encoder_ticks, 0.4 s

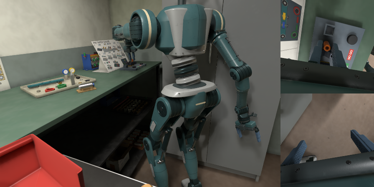R joints -42 7 26 55 10 -31 57, -156 -444 494, -27 -21 -94, -96 -5 29, 110. L joints 89 5 -94 39 96 -72 -14, 656 44 977, 18 -20 -96, -74 -68 0, 24. Torso joints 425. Base. Camera -726 567 1181, 87 -36 -34, -40 -91 -5
1573,2124,2349,2679,2164,1699,2699,110,3062,2106,980,2496,3143,1229,1890,24,425,0,0,2048

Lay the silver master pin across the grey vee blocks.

1573,2124,2349,2680,2164,1699,2699,110,3111,2218,979,2685,3122,1197,2069,39,425,0,0,2048
